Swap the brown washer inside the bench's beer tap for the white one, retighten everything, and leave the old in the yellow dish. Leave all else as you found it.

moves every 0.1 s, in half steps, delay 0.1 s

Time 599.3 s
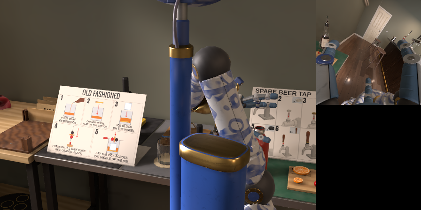C521 R591620538594507467467501405142t500418647i571541647m429541647e536569491

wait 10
R500496500t500506500i495497500m505497500
R500494500t500512500i490494500m510494500
Rt500511500i490494500m510494500
Rt500509499i491495499m509495499
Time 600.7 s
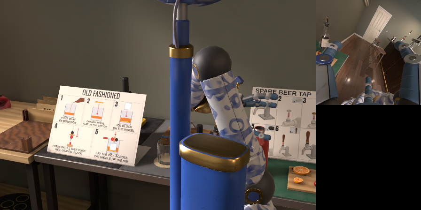C521 R591619538594508467467501405130t500427647i563537647m437537647e537568491

Rt500506500i491495500m509495500
Rt500505500i490495500m510495500
Rt500506500i490494500m510494500
R500492500t500507500i490494500m510494500e500494500
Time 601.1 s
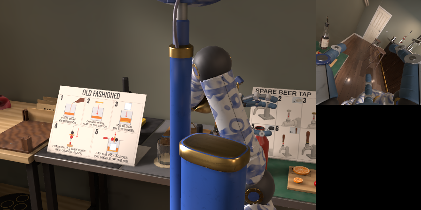C521 R591619538594507467467501405108t500435647i552530647m448530647e537568491

R500478500t500508500i490494500m510494500e500480500
R500464500t500508500i490494499m510494499e502464500
R502452498t500508500i490494496m510494496e506454499
R502446498t500508500i490494491m510494491e509452497
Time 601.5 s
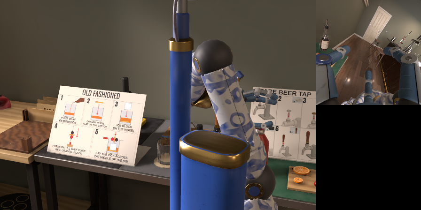C521 R591613538594508467467501405083t500445647i540523646m460523646e537564491

R500448500t500509500i494497494m506497494e505454497
R500454500t500510498i496498494m504498494e500458500
R500460500t500512492i498499496m502499496e498460502
R500460500t500511491i498499499m502499499e498458502
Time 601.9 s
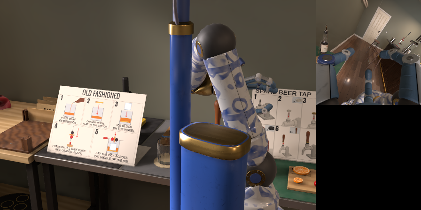C521 R591603538594508467467501405062t500456646i532518638m468518638e539555490

R500464500t500511499i488493494m512493494e493460503
R500474500t500499500i500500499m500500499e487466504
Rt500501497i501500500m499500500
Rt500499496i504502500m496502500
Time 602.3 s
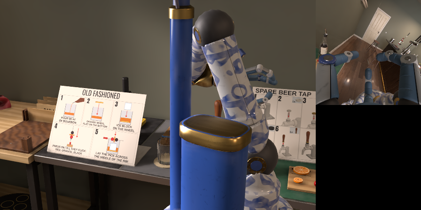C521 R591597538594507467467501406050t500464640i528516635m472516635e537546491

Rt500500497i503502501m497501501
Rt500500498
Rt500500499i501501501m499501501
hold
B501504501
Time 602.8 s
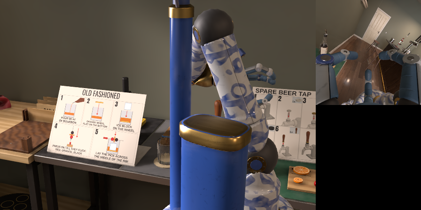C521 R591597538594507467467501405053t500465636i530518636m470517636e537546491

B503510504
B505517506
B506523508
B508530510
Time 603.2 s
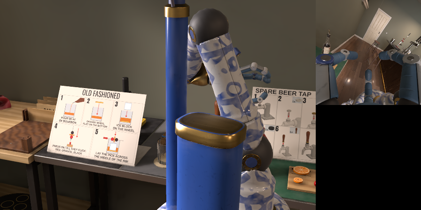C521 R587597542595508469469501405054t500465636i530518636m470517636e534546494

B509535512
B511540514
B512545515
B513549516
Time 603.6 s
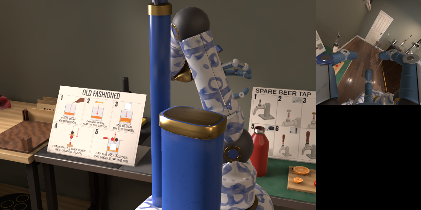C521 R574597555596508472472501404054t500465636i530518636m470517636e524546505

B513553518
B514555519
B515557520
B515558520
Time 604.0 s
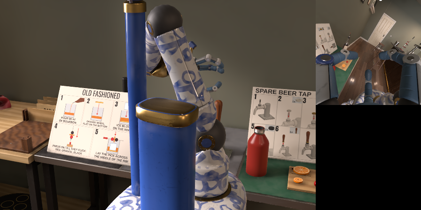C521 R554597574597508477477501403054t500465636i530518636m470517636e508546520

B515559520
B515559520
B515559520
B515556520
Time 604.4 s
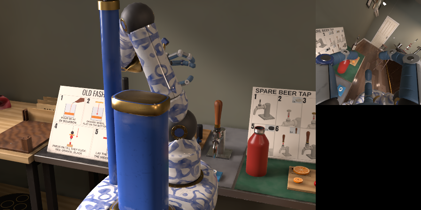C521 R532597594598508483483501401054t500465636i530518636m470517636e489546537

B514553519
B513551517
B512548516
B511543515
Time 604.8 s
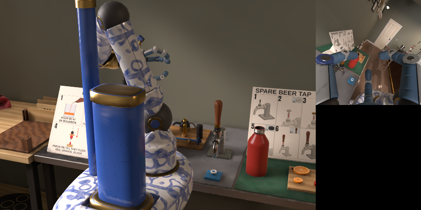C521 R510597610599507488488501401054t500465636i530518636m470517636e470546552

B510538513
B509533511
B508527509
B506520507
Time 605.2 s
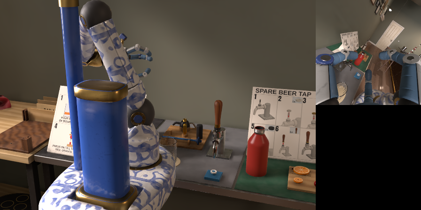C521 R495597621599507492492500400054t500465636i530518636m470517636e456546561

B504514505
B502508503
hold
hold
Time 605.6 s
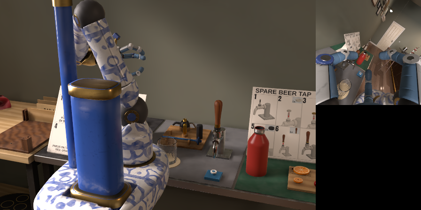C521 R489597625599507493493500400054t500465636i530518636m470517636e450546565

hold
hold
hold
hold
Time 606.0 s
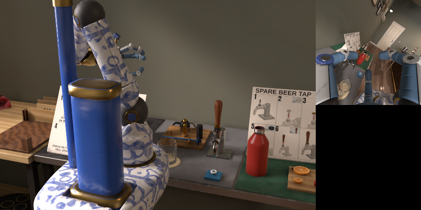C521 R490597624599508493493501400054t500465636i530518636m470517636e450546565

hold
R500500500502500500500
R504502501506502501500
R506504501512504502500
R510508502518508503500e502500511
R512510502524510504500e508498514
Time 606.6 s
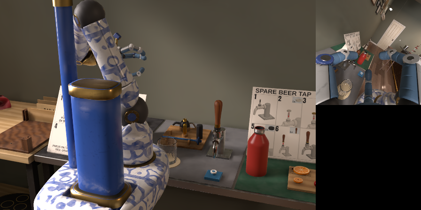C521 R490597625599509492491507401054t500465636i530518636m470517636e450546566

R516512501530512505500e507498515
R518516501537516506500e507498515
R520518501544520505500e509500520
R524520504548524504500e510500522
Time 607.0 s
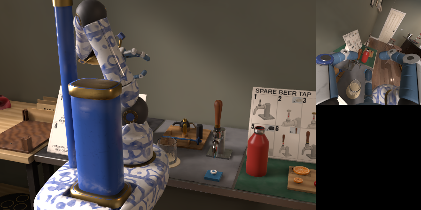C521 R493600624598514486482526405054t500465636i530518636m470517636e451546569

R526522502552526505500e512498522
R528524501558530504500e516498523
R530524501565536501500e518498525
R532526501569542498500e522498528
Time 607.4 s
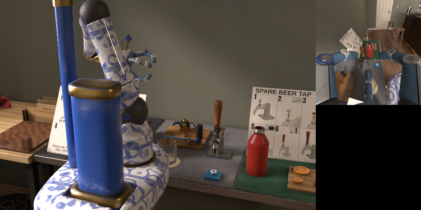C521 R498605625593525474464558426054t500465636i530518636m470517636e453546574

R532528501572546494500e524498526
R533530500574550493500e526498525
R533530500577556489500e530498524
R535528500578562485500e532498524
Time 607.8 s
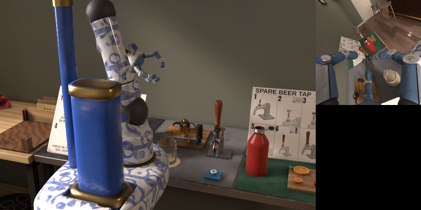C521 R505612624582540459451586488054t500465636i530518636m470517636e459545581

R536528500580570481500e535498522
R536526500579574479500e537496519
R536524500577578475500e540498515
R538524501576586470500e540498513
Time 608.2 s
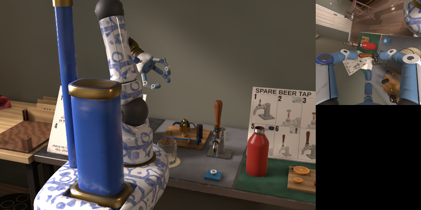C521 R512618624564556448477579557054t500465636i530518636m470517636e467545585

R538522503573590468500e541498511
R538518503571594468500e541496507
R540516503567598465500e542496501
R542512503561602464500e541498499
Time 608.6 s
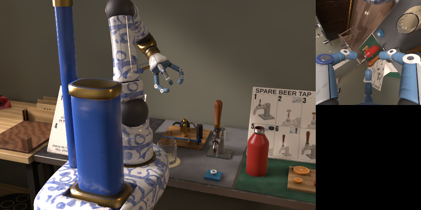C521 R520623624543572445542538583054t500465636i530518636m470517636e475545587

R544510504557606463500e541498497
R544508504553606464500e538498492
R544504502549606466500e537496488
R546500502544608467500e535496486
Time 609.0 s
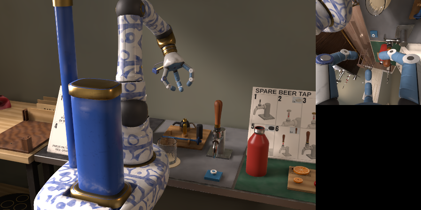C521 R528626625523584451594493532054t500465636i530518636m470517636e483544586

R548496502540608470500e533498485
R549494500535606472500e529498485
R547492500533604475500e525498482
R547490498530602477500e523498482
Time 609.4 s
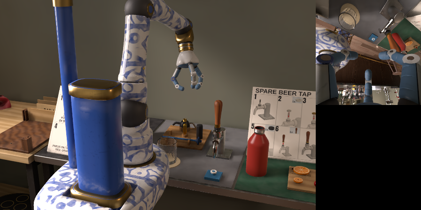C521 R537625626510592462589475462054t500465636i530518636m470517636e488544584

R547488496526598480500e521498481
R545488496523592484500e519498483
R544486493521586485500e517498483
R542486493518582487500e515498482
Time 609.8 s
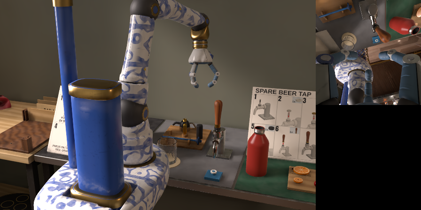C521 R546623626501597478536479409054t500465636i530518636m470517636e493544581

R540484493518576491500e513498484
R538486492515568493500e511498486
R532488491513560494500e508498487
R528488493511552496500e506498489
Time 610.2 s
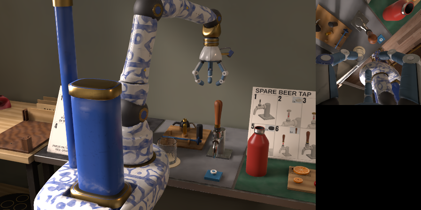C521 R555620624499600490481490402054t500465636i530518636m470517636e496543577

R526488492511544498500e504500490
R521490494509536497500e504500490
R515492494507528497500
R511494496504520499500
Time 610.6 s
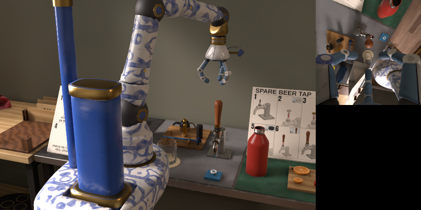C521 R560618623499600498449498414054t500465636i530518636m470517636e497543575

R506496499502510500500
R502498500500504500500
R500500500
hold
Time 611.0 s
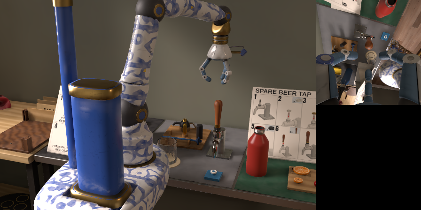C521 R562617623500600500441500419054t500465636i530518636m470517636e497543575

hold
R500516500t500502498i498498497m502499497
R502534498t500503498i498498499m502499499
R504548499t500507497i492495497m508495497
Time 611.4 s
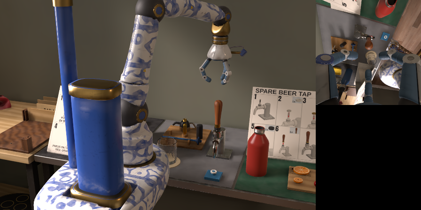C521 R562619623500600500441500419051t500466635i529517635m471517635e498543575

R507556497t500502499i499500500m501499500
R507562497t500503499i494497497m506496497
R507560497t500498499i502502499m497502499
R504560499t500498499
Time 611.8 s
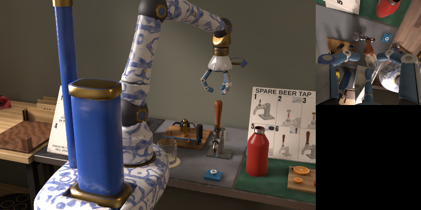C521 R563632622500600500441500419041t500470634i524514633m476514633e501545578

R502560500
R500560500i502501500
R500558500
R500546500
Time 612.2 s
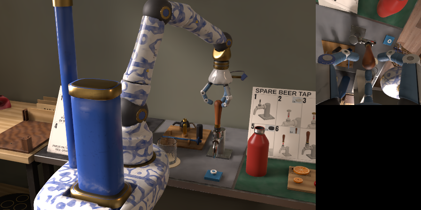C521 R564644622500600500441500419048t500468633i527516633m472516633e504546581

R500532500
R498516498
hold
R500500500
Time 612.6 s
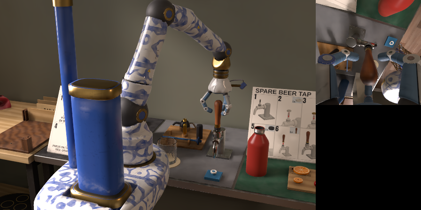C521 R563650622500600500441500419048t500468633i527516633m472516633e505547582

Rt500502500i498499500m502498500
Rt500504500i496497500m504497500
Rt500504500
Ri496497500m505498500
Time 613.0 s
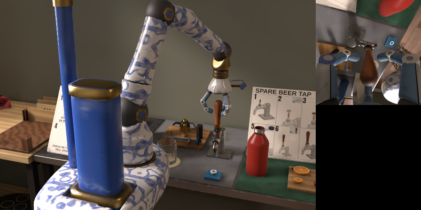C521 R563650622500600500441500419043t500471633i525515633m474514633e505547582

Rt500504500i495497500m505498500
Rt500506500m505498500
Ri495498500m505497500
Ri495497500m505497500
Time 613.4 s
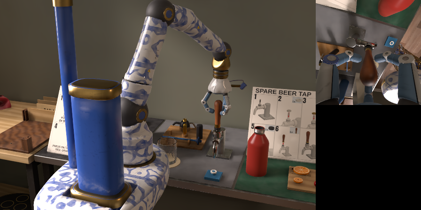C521 R563650622500600500441500419031t500476633i520512633m479512633e505547582

Rt500503500i495497500m500500499
Rt500503500i495497500
Rt500504500i500500499m499500499
Rt500504500
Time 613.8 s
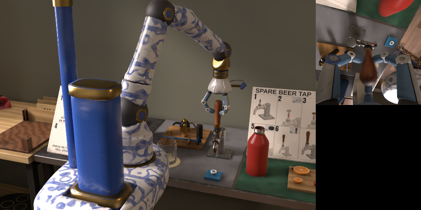C521 R564650622500600500441500419026t500480633i517510633m479512633e505547582

Rt500501498i496497497m504498498
Rt500504496i489493493m510494494
Rt500506495i486492491m513493492
Rt500507496i487493492
hold
Rt500508495i486492491m513493492
Rt500509495i484492490m515492491
Rt500510494i484491489m516492490
R502498500500494500500
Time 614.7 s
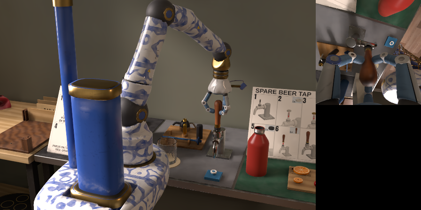C521 R563651622500600500441500419022t500482632i515509632m481511632e505547582

R502498500500488500500
R502498500500480500500
R502498500500474500500
R500498502500468500500
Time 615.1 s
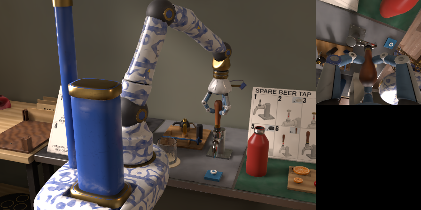C521 R564651622500600500450500414022t500482632i514510632m480510632e506547582

R500498502500466500500
R500498502500464500500i487488489m519495489
R500498502500462500500
R500498502500460500500
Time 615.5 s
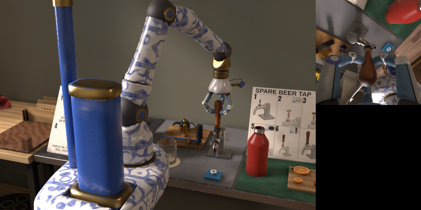C521 R564651622500600500469500405023t500482632i513511632m479509632e506547582

R500498502500460500500
R500498502500462500500
R502498500500464500500m519496489
R502498500500476500500
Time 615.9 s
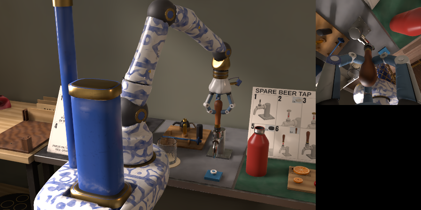C521 R564650622500600500500500400022t500482632i515509632m480510632e507547581

hold
hold
R502498500500474500500t500509495i486490491m516495490e506500491
R500498502500444500500t500507495i488491492m515495491
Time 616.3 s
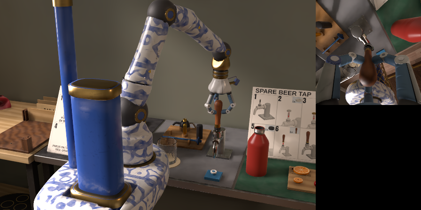C521 R563651622500600500507500400022t500482632i515509632m481511632e507547581

R500498502500418500500t500506496i489492493m514496492
R500498502500400502500i489493493m513497493
R500498502500392502500t500506496i490493493m512497493
R500498500500390502500t500505497i490494494
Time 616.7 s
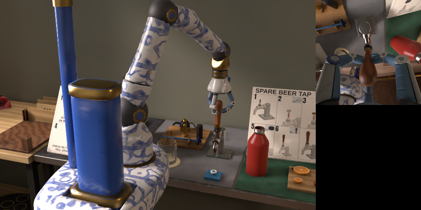C521 R563650622501600500558499419023t500481632i515508633m481511632e508547579

R498498500502390500500i491494494m511497494
R498498500500390500500
R498498500500390502500m511498494
R498498500500390502500
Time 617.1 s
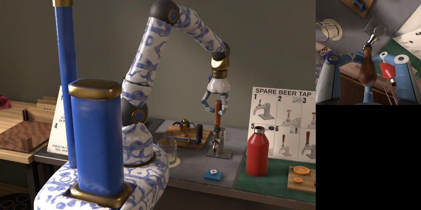C521 R563650623501600500600499495023t500481632i516508633m481511632e509547577

R500498498500390502500i491495494e513500484
R500498498500390500500
R500498498500390500500m510497495
R500498498500390500500
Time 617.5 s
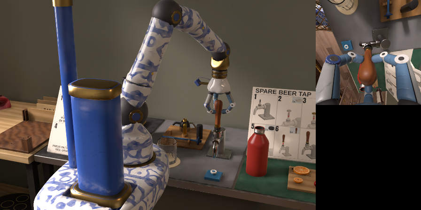C521 R562650622500600500573500568023t500481632i516508633m482512632e511547574

R500498498500390500500
R500498498500390500500
R502498498500388500500
R502498498500388500500
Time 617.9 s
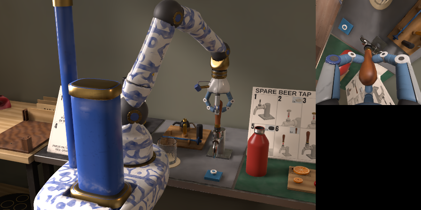C521 R562650622501600500513499599023t500481632i516508633m482512632e512547572

R502498498500390500500i490496494m508496495e515504482
R502498498500390500500
R504498499500392500500
R504498501500390500500
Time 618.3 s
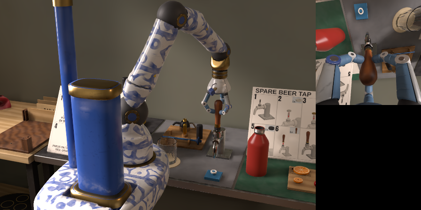C521 R563650621500600500430500571023t500481632i516509633m482512632e516548568

R504498501500390500500
R504498501500390500500
R504496501500390500500
R504496503500392500500e524512478
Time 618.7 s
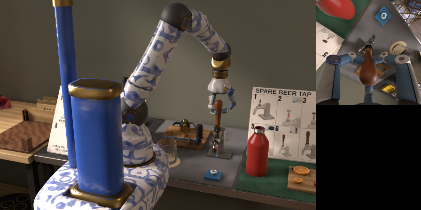C521 R563650622500600500400500499023t500481632i516509633m482512632e519549565

R504498503500390500500
R504496503500396500500
R504496503500434500500
hold
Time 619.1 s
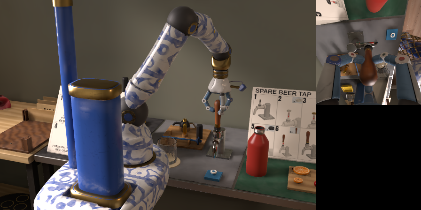C521 R563650622500600500427500431023t500482632i516509633m481512632e524552561

hold
hold
R500500500500500500500t500504497i490494494m509494494
hold
hold
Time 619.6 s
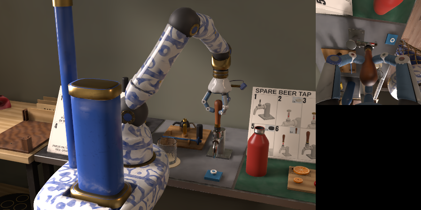C521 R563650622501600500431500428023t500482632i515509633m481512632e524552561

hold
R500500500500500500500
hold
hold
hold
R500500500500500500500
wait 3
R502498502500504500500t500504498i492496496m508497496
R504496503500508502500t500501500i497498499m503499499
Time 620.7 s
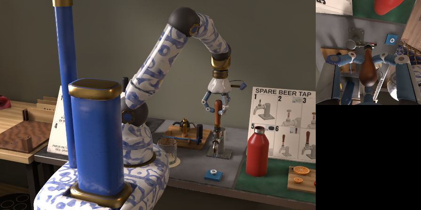C521 R563650622501600500431500427023t500481632i515509633m481511632e523552561

R502496502502510500500t500499500i501500500m499500500
R502498502502518500500
R502498502500554500500t500498499i501501499m499500499
R502500502500590500500t500497500i501501499m498500499
